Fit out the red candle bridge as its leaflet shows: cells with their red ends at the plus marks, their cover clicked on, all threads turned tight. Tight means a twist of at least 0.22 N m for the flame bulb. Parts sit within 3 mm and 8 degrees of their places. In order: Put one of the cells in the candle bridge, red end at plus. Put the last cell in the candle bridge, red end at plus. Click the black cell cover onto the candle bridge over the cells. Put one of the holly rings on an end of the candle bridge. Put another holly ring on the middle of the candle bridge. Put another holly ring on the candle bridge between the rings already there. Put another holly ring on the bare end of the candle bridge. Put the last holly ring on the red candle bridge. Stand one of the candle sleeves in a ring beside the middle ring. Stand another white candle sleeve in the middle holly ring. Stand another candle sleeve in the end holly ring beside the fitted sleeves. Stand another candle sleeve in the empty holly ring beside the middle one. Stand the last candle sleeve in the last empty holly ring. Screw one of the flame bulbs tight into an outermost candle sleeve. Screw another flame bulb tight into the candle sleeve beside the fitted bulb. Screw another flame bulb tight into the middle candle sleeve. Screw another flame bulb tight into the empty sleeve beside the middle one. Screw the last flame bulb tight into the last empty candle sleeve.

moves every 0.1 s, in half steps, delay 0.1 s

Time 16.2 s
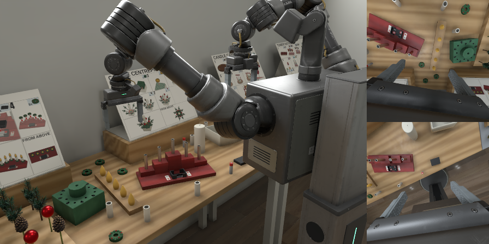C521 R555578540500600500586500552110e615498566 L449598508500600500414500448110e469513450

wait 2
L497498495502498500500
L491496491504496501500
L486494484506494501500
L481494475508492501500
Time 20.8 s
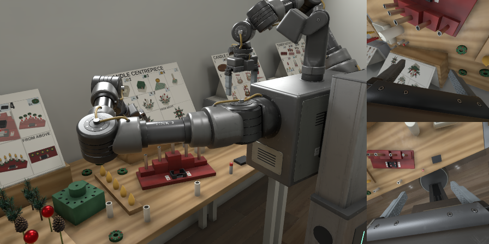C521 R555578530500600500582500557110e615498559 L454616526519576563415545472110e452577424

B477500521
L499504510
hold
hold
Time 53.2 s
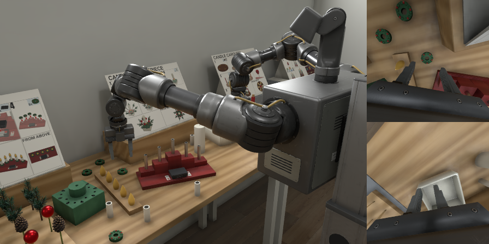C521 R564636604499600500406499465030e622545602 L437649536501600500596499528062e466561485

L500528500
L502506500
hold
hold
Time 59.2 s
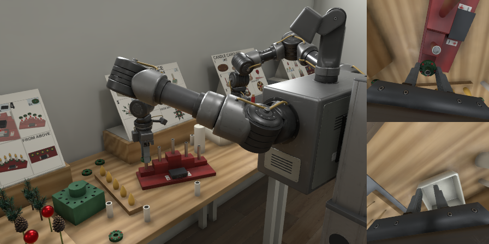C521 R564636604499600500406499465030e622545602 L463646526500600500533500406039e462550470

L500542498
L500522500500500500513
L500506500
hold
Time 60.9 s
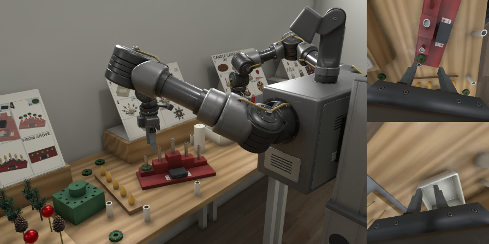C521 R564636604499600499406499465030e622545602 L471625521500600500533500406052e464539463

L527482484
L511494493
hold
hold
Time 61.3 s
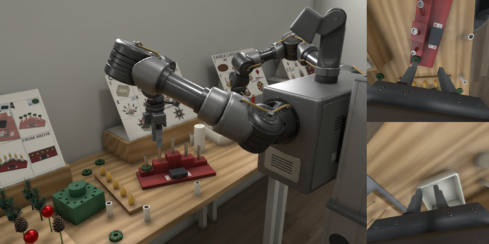C521 R564636604499600500406499465030e622545602 L476621518500600500533500406052e465535460

hold
B504500497
B517500491
B533499480
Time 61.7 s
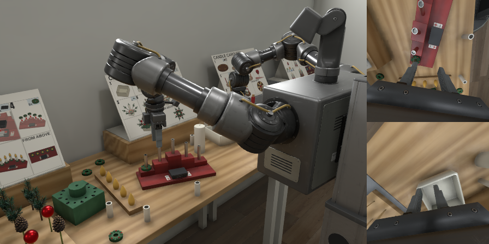C521 R562636605499600500406499465030e620545605 L475621519500600500533500406052e463535462

R495506507500500498500 L495506509 B544498467
B548498464
B543498469
B531498475
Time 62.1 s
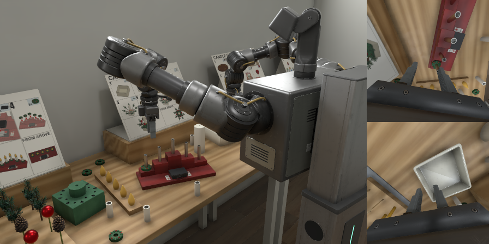C521 R561637626500600500404500472030e619545619 L467622547500600499526499403052e453535489

B514498485
hold
hold
L501498496
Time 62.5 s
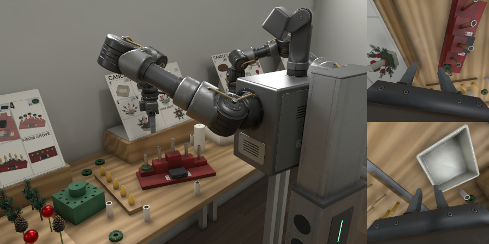C521 R565636628500600500403500475030e622545621 L468621552500600500523500403052e451535496

hold
hold
hold
hold
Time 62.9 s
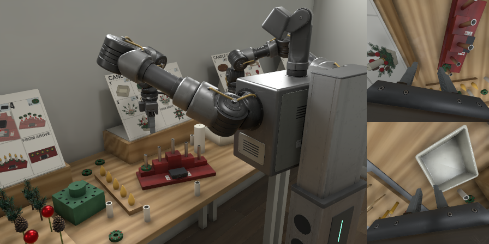C521 R564637629500600500403500475030e621545621 L467622552500600500523500403052e451535496

R500498498
hold
hold
L496474501500492500510 B500500500
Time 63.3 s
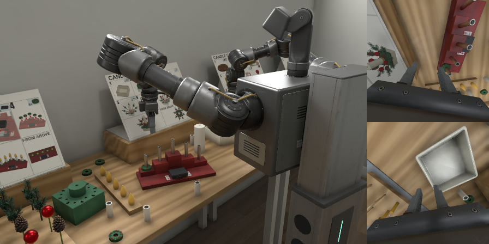C521 R563636629500600500403500475030e621545621 L467622552500600500524500403052e451535495

L486444500500480500500e518456486
L465420503500454500500e525444481
L443414504500428500500e531440482
L424420505500404500500e526456490
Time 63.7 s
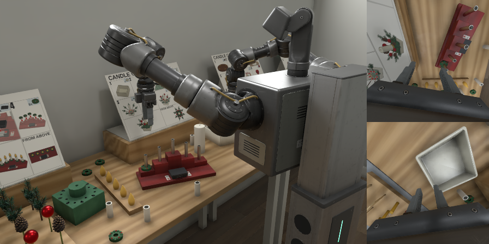C521 R564636629500600500403500475030e621545621 L461608553500600500551500414062e455526492

L414432506500392502500e526462502
L410446505500386502500e520476513
L410452507500384502500e523480523
L410460505500384500500e519492535
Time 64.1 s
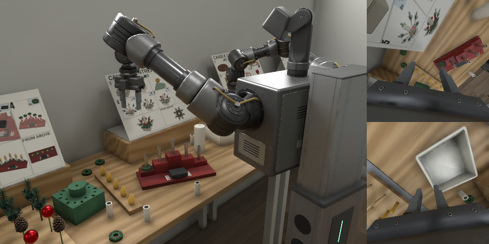C521 R564636629500600500403500475030e621545621 L444596554500600500597500474062e460520494

L412468508500386502500e520498545
L412488508500388502500e512514554
L410510507500388502500e501536563
L414542506500392502500e488560559
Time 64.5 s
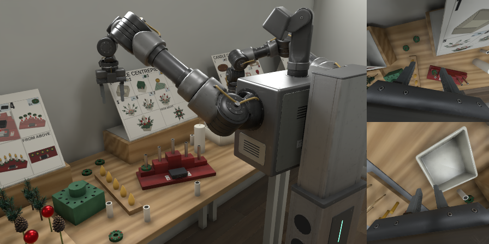C521 R564636629500600500403500475030e621545621 L426592556500600500586500551062e462523504

L423570505500402502500e476576553
L437596503498422502500e473576531
L451610501500440500500
L465616501500458500500
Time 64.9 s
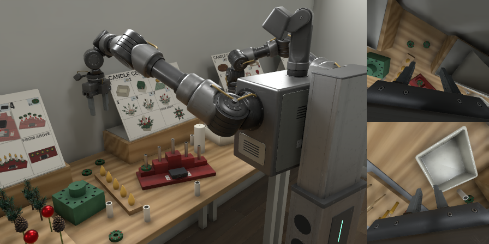C521 R563636629500600500403500475030e621545621 L413609557500600500544500590062e457538512

L476616501500470502500
L484616502500478502500
L488616500500484502500
L492618501502490500500
